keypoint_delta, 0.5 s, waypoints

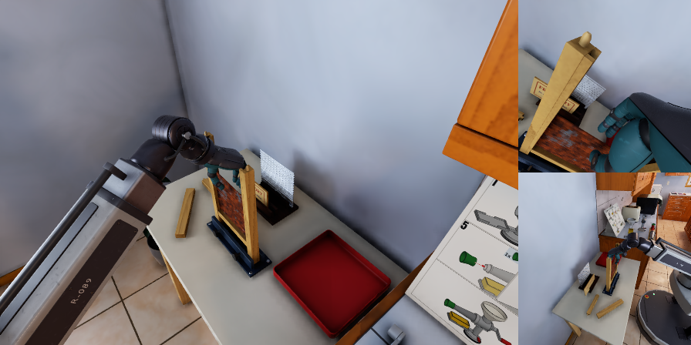R -99 541 605, -1 100 0, 86 1 51, 28, tips 15 26 122, 21 68 123, 4 70 123, -13 70 119, -27 71 108. Base. Camera 798, -2 64 76, 100 4 0

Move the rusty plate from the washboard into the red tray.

R500519500512500508486500493t500507500i500491499m500492500r500490500l500491500 B500500500
